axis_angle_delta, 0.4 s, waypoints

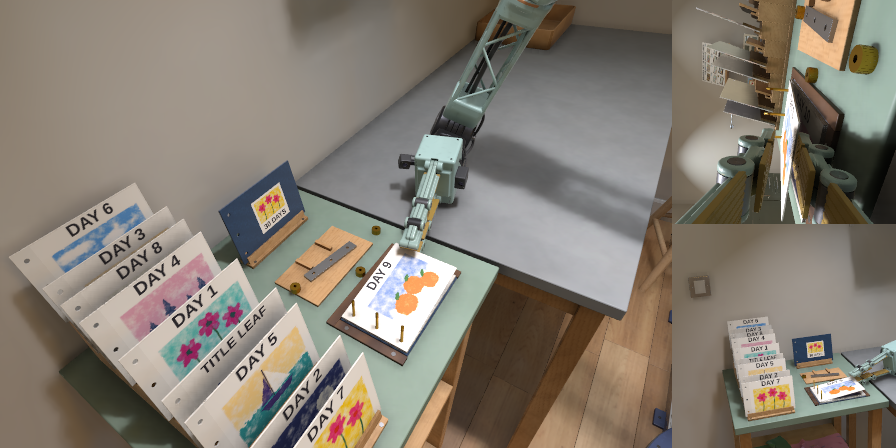R 804 8 42, -3 99 -16, -3 -16 -99, 21. Base. Camera 664 544 574, 36 -66 -66, -90 -42 -7

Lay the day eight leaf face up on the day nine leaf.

position: 0.1 -2.0 0.8; rotation: 0.03 -1.00 0.02 1.8
base: 0.0 0.0 0.0
